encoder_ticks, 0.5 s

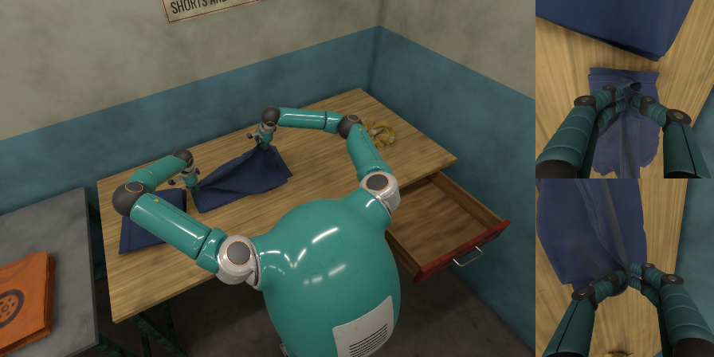R joints 98 47 -61 89 67 -84 63, 629 -89 984, 44 5 -89, 90 -2 44, 0, tips 0 -5 146, 12 12 147, -12 11 146. L joints 123 68 -114 96 -83 54 50, 587 255 925, 28 0 -96, 96 1 28, 2, tips 0 18 145, 12 -2 146, -12 -1 145. Torso joints 440. Base. Camera -338 269 1871, 63 -24 -73, -43 -90 -8
3163,2579,1354,3062,2806,1087,2765,0,0,-5,146,12,12,147,-12,11,146,3449,2823,748,3139,1106,2668,2622,2,0,18,145,12,-2,146,-12,-1,145,440,0,0,2048

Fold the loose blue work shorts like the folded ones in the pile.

3130,2533,1317,2942,2730,1212,2715,0,0,19,131,12,-8,138,-12,-8,138,3399,2773,753,3059,1081,2617,2612,0,0,-5,134,12,14,136,-12,14,137,440,0,0,2048
